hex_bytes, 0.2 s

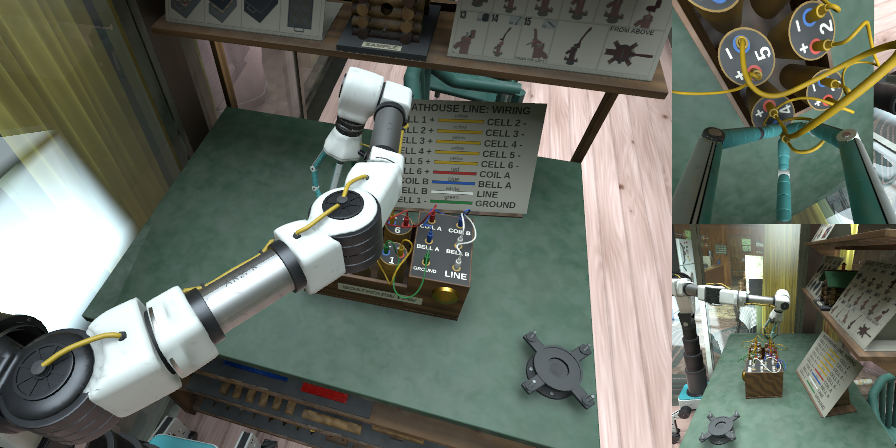R -49 801 696, -27 95 -17, -86 -32 -39, 8, tips 0 -10 198, 9 4 199, -10 5 199. Base. Camera 992, -3 78 62, 100 3 0

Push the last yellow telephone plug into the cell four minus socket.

8017FC80F800800800FFF80080C7FF7EB7F57FA8147FB7FF800800800
